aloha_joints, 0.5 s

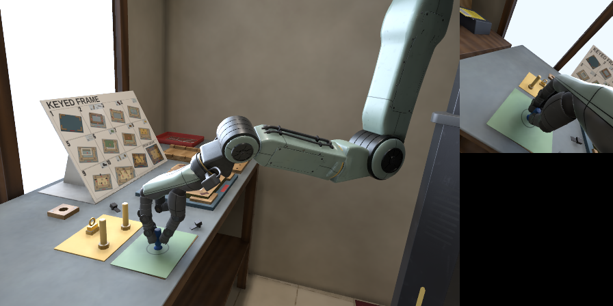R joints -82 0 104 -23 -67 38, 211 523 27, 4 10 -99, 68 73 10, 2, tips 19 45 149, 30 65 151, 8 67 150, -14 52 68. Torso joints 704. Base. Camera -340 678 374, 84 -47 -28, -47 -88 7
[-1.432, 0.003, 1.821, -0.408, -1.175, 0.663, 0.02, 0.019, 0.045, 0.149, 0.030, 0.065, 0.151, 0.008, 0.067, 0.150, -0.014, 0.052, 0.068, 0.704, 0.000, 0.000, 0.000]

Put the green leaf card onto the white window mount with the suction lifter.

[-1.425, 0.007, 1.883, -0.392, -1.236, 0.627, 0.00, 0.021, 0.057, 0.145, 0.029, 0.057, 0.147, 0.008, 0.062, 0.147, -0.014, 0.052, 0.068, 0.703, 0.000, 0.000, 0.000]
